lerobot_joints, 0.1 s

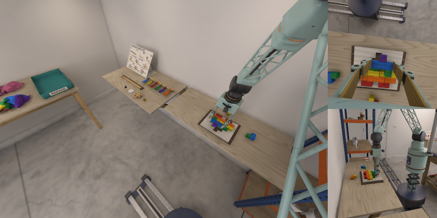R joints -26 44 110 2 26 24, 687 326 90, 0 2 -100, 1 100 2, 81. Torso joints 162. Base. Camera 37 264 790, 49 47 -74, 69 -72 0
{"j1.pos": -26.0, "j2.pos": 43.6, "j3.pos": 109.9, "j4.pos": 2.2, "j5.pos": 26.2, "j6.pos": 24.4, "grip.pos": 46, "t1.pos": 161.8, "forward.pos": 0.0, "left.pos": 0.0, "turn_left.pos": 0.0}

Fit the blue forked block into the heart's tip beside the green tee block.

{"j1.pos": -25.2, "j2.pos": 44.0, "j3.pos": 110.5, "j4.pos": -0.1, "j5.pos": 25.6, "j6.pos": 24.4, "grip.pos": 39, "t1.pos": 161.8, "forward.pos": 0.2, "left.pos": 0.0, "turn_left.pos": 0.0}
